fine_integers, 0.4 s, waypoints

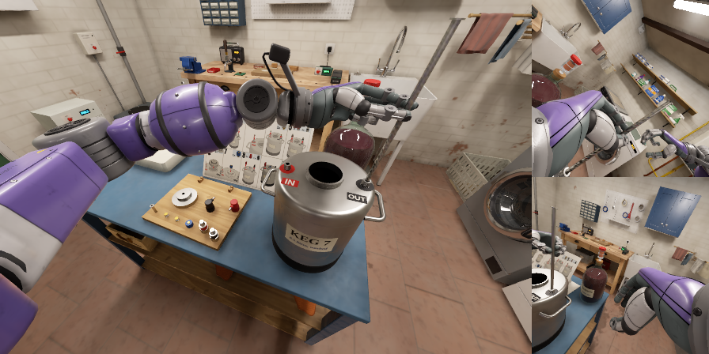R 436 -315 392, 17 32 -93, 97 10 22, 27, tips 15 26 124, 24 67 126, 6 68 125, -10 40 67. L 488 -84 414, -38 -93 -3, -93 38 0, 4, tips 15 -36 124, 24 -55 125, 7 -55 125, -11 -42 57. Base. Head 18 43. Camera 176 26 522, 70 23 -68, 32 -95 0
43552,-31461,39202,-19775,-22727,-5534,2650,1494,2610,12434,2387,6747,12563,599,6774,12543,-995,4013,6656,48807,-8355,41426,9334,-13916,9155,375,1490,-3606,12392,2354,-5490,12515,668,-5473,12534,-1065,-4216,5679,0,0,0,3224,7431

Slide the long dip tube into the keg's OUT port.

43557,-31456,39233,-19776,-22728,-5534,2649,1513,2631,12433,2384,6746,12565,598,6772,12546,-919,4011,6616,48800,-8376,40851,9327,-13918,9153,0,1612,-4325,12169,2299,-5183,12410,633,-5119,12367,-1067,-4218,5672,-19,9,1,3218,7429
